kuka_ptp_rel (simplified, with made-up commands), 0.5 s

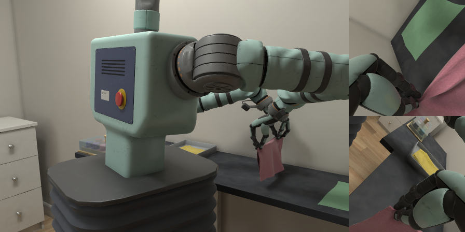R joints 76 51 -80 105 122 -56 -31, 406 -54 137, 0 1 -100, -22 97 1, 0, tips 13 35 104, 19 43 105, 4 42 105. L joints 57 19 -36 78 77 -82 0, 561 -11 136, 13 3 -99, -37 93 -2, 0, tips 10 -32 103, 18 -37 104, 4 -42 103. Torso joints 284. Base. Camera -390 -736 429, 55 81 -18, 82 -57 -2

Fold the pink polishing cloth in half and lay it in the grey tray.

R: PTP_REL {A1 -0.63, A2 0.57, A3 0.38, A4 -0.30, A5 0.80, A6 -0.26, A7 -1.28}
R: GRIP(0.5)
L: PTP_REL {A1 0.66, A2 -0.79, A3 -0.30, A4 -1.29, A5 -0.35, A6 0.18, A7 -0.11}
SET_base({forward -40.9, left 126.1, turn_left -0.03})
